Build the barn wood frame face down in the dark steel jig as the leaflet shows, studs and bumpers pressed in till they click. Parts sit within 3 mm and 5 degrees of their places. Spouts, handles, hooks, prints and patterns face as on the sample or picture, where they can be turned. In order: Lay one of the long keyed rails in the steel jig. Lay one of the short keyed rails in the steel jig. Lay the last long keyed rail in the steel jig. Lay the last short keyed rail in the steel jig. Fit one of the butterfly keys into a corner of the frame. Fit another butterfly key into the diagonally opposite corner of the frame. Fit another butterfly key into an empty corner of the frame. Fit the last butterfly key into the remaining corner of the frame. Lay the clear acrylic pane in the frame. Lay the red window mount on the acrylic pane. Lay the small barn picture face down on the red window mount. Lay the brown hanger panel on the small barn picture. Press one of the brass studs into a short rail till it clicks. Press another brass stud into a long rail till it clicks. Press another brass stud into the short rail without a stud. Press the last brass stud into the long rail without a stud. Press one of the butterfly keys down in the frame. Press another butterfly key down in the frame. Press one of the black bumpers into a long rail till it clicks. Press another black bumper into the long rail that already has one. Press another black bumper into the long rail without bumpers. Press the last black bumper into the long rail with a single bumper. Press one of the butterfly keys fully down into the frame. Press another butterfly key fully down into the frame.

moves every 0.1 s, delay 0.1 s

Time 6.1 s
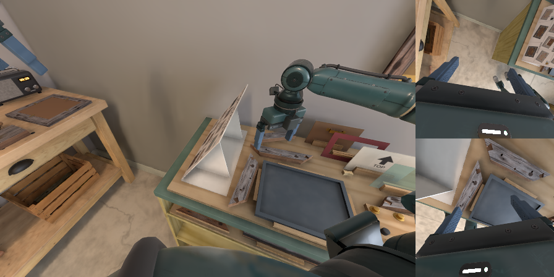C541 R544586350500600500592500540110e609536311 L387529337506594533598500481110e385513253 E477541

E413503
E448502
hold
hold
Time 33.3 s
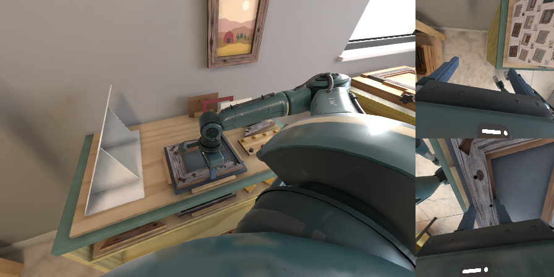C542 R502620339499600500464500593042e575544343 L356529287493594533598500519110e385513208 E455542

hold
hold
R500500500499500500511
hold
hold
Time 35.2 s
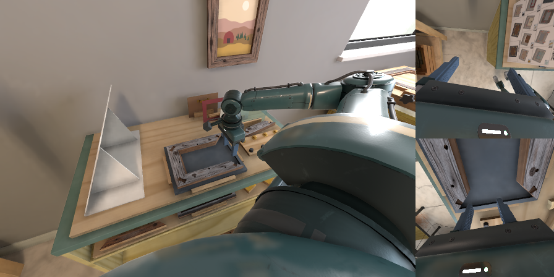C542 R524613364506600506458497591053e588540334 L356529287493594533598500519110e385513208 E455542

R532501537504497496500
R532501537503497496500
R532501537503497497500
R532500537503498497500
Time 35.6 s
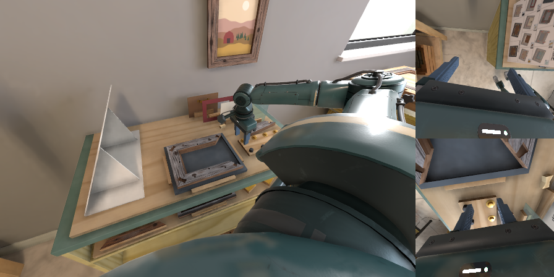C542 R538614381511599511454495589053e591539332 L356529287493594533598500519110e385513208 E455542

R533500538504498496500
R532500538504497496500
R532501536503497496500
R528501532503498497500
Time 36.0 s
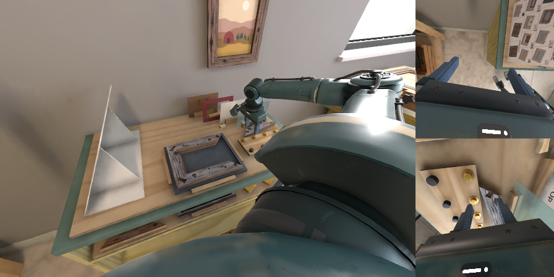C542 R552614398515597516450493587053e591540332 L356529287493594533598500519110e385513208 E455542

R523500527503498497500
R516500519
R510500511501499499500
R505500505
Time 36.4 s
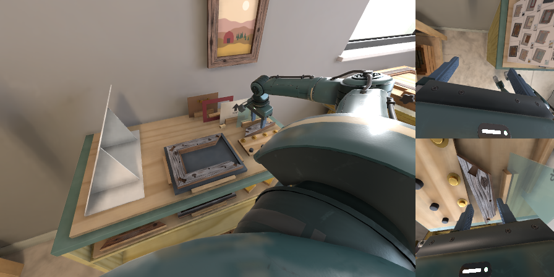C542 R561614408518596519448492585053e588540334 L356529287493594533598500519110e385513208 E455542

hold
hold
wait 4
R500503501
R501508501
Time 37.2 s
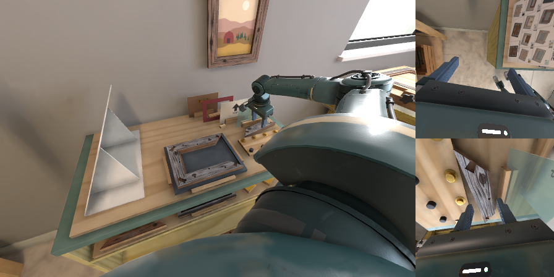C542 R562614409518596520448492585053e588541334 L356529287493594533598500519110e385513208 E455542

R502513501
R502514501
R501513501
R501510501
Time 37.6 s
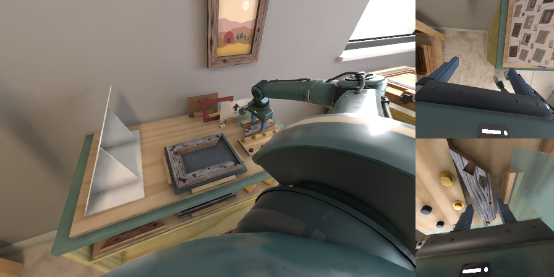C542 R562620409518596520448492585053e587541335 L356529287493594533598500519110e385513208 E455542

hold
R500501500
R499500500500500500479
hold
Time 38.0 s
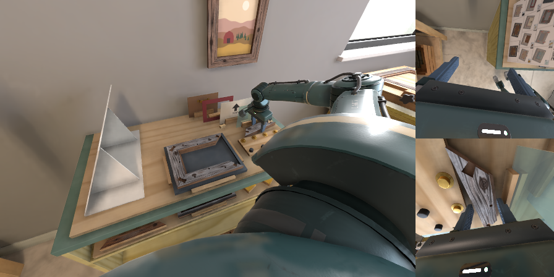C542 R563622410518596520448492585052e586542336 L356529287493594533598500519110e385513208 E455542

R500500500
hold
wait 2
R500495500
R500488499500499500500
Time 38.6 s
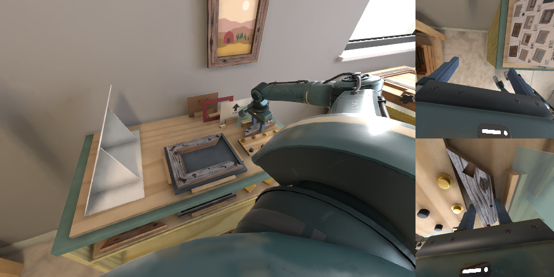C542 R563622409518596520448492585042e586542336 L356529287493594533598500519110e385513208 E455542

R496479496500496500500
R491474491500492500500
R480479482500483499500
R472487474500474499500
